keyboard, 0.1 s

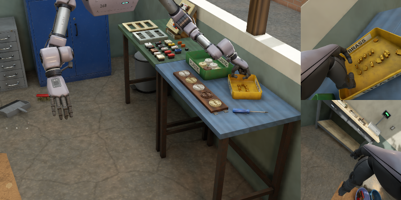R -357 822 1338, 0 100 0, 42 0 -91, 96, tips 15 -12 123, 26 105 124, 5 106 125, -16 106 122, -40 102 103. L 522 1012 1974, 0 100 -1, -100 0 4, 16, tips 12 -24 108, 23 -66 110, 5 -44 66, -12 -41 59, -27 -39 53. Base. Camera 1820, 0 50 86, 100 0 0

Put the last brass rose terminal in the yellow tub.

L> r20 z13 thumb 1 3 -1 index 0 -3 1 middle 0 -1 2 ring 0 -1 2 little 0 1 4
